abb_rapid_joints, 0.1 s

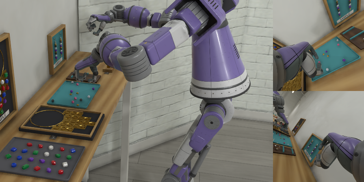R joints 62 27 -26 52 113 -67 -80, 614 -134 155, 26 62 -74, 30 68 67, 8, tips 17 31 106, 18 64 108, 6 43 74, -10 40 66. L joints 54 67 -60 125 31 -75 74, 428 264 74, 0 0 -100, -97 -25 0, 8, tips 18 -30 107, 18 -64 108, 7 -44 74, -10 -40 66. Torso joints 519. Base. Camera -265 1495 729, 32 -84 -44, -93 -37 4
T_ROB_R: MoveAbsJ [62.3,27.0,-26.5,51.9,113.1,-66.6,-79.5], vmax, fine, tool0;
T_ROB_R: g_MoveTo 7.8;
T_ROB_R: Set_thumb [17.4,30.8,106.2];
T_ROB_R: Set_index [17.8,63.9,108.0];
T_ROB_R: Set_middle [6.2,43.2,74.3];
T_ROB_R: Set_ring [-10.0,40.3,66.0];
T_ROB_L: MoveAbsJ [53.9,66.6,-59.6,124.9,31.5,-75.0,73.9], vmax, fine, tool0;
T_ROB_L: g_MoveTo 8.2;
T_ROB_L: Set_thumb [17.8,-30.3,106.6];
T_ROB_L: Set_index [17.8,-63.6,107.8];
T_ROB_L: Set_middle [6.6,-43.6,74.3];
T_ROB_L: Set_ring [-9.7,-40.4,65.6];
Set_torso [518.6];
Set_base [0.0,0.0,0.0];

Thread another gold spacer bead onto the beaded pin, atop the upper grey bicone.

T_ROB_R: MoveAbsJ [62.4,27.0,-26.5,51.8,113.0,-66.6,-79.5], vmax, fine, tool0;
T_ROB_R: g_MoveTo 8.0;
T_ROB_R: Set_thumb [17.4,30.0,105.9];
T_ROB_R: Set_index [17.7,63.8,108.0];
T_ROB_R: Set_middle [6.1,43.3,74.5];
T_ROB_R: Set_ring [-9.9,40.1,66.6];
T_ROB_L: MoveAbsJ [50.1,73.4,-58.7,122.7,32.4,-66.7,73.6], vmax, fine, tool0;
T_ROB_L: Set_thumb [17.8,-30.6,106.7];
T_ROB_L: Set_index [17.3,-63.1,107.7];
T_ROB_L: Set_middle [6.6,-43.7,73.7];
T_ROB_L: Set_ring [-9.7,-40.2,65.4];
Set_base [0.1,0.0,0.0];
